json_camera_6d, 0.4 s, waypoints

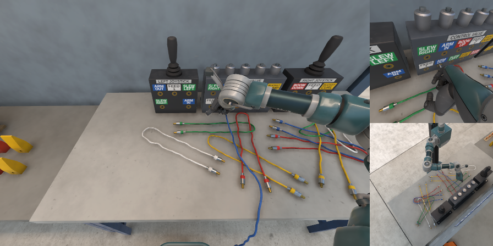R 112 -50 625, -44 50 75, 63 -42 65, 12, tips 17 28 106, 17 67 107, 7 43 74, -10 40 65, -22 40 58. Base. Head 0 47. Camera 520, 0 -68 -73
{"arm": {"position": [0.112, -0.050, 0.625], "rotation": [-0.640, -0.758, 0.126, 0.627, -0.421, 0.655], "gripper": 0.012, "thumb": [0.017, 0.028, 0.106], "index": [0.017, 0.067, 0.107], "middle": [0.007, 0.043, 0.074], "ring": [-0.010, 0.040, 0.065], "little": [-0.022, 0.040, 0.058]}, "base": [0.000, 0.000, 0.000], "head": [-0.001, 0.821]}

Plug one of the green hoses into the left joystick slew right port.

{"arm": {"position": [0.064, -0.021, 0.620], "rotation": [-0.880, -0.400, -0.255, 0.098, -0.679, 0.728], "gripper": 0.012, "thumb": [0.017, 0.027, 0.106], "index": [0.017, 0.066, 0.107], "middle": [0.007, 0.043, 0.074], "ring": [-0.010, 0.040, 0.066], "little": [-0.021, 0.039, 0.059]}, "base": [0.000, 0.000, 0.001], "head": [0.000, 0.821]}
